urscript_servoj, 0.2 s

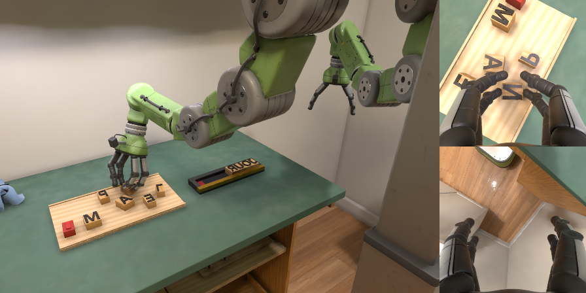R joints 31 -15 70 60 114 156 48, 433 -405 170, 0 1 -100, 82 57 0, 126, tips 18 -74 147, 18 74 147, -18 74 147, -18 -74 147. L joints 6 22 20 50 112 125 -27, 544 348 45, -18 38 -91, 90 44 0, 20, tips 18 20 146, 18 -16 145, -18 -27 147, -18 26 147. Torso joints 765. Base. Camera -263 550 552, 75 -50 -44, -55 -83 0
servoj([0.5367, -0.2554, 1.2285, 1.0462, 1.9812, 2.7198, 0.8330]) # right
rq_move(0) # right
set_thumb([0.018, -0.074, 0.147]) # right
set_index([0.018, 0.074, 0.147]) # right
set_middle([-0.018, 0.074, 0.147]) # right
set_ring([-0.018, -0.074, 0.147]) # right
servoj([0.1080, 0.3878, 0.3569, 0.8733, 1.9595, 2.1846, -0.4674]) # left
rq_move(215) # left
set_thumb([0.018, 0.020, 0.146]) # left
set_index([0.018, -0.016, 0.145]) # left
set_middle([-0.018, -0.027, 0.147]) # left
set_ring([-0.018, 0.026, 0.147]) # left
set_torso([0.765])
set_base([0.000, 0.000, 0.0000])

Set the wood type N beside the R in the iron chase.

servoj([0.0970, 0.3462, 0.4404, 0.8956, 1.8867, 2.2906, -0.5524]) # left
rq_move(192) # left
set_thumb([0.018, 0.024, 0.147]) # left
set_index([0.018, -0.024, 0.147]) # left
set_middle([-0.018, -0.023, 0.147]) # left
set_ring([-0.018, 0.023, 0.147]) # left
set_base([0.000, 0.000, -0.0001])
